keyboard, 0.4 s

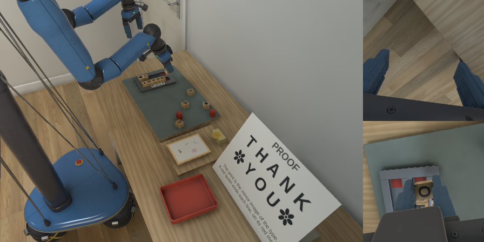R -62 716 1097, 27 93 25, 51 8 -86, 27. L -252 657 1365, 9 100 3, -44 7 -89, 94. Camera 817, 0 70 72, 100 0 0

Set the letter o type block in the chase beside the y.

R> a76 f15 w25 i2 e4 x27
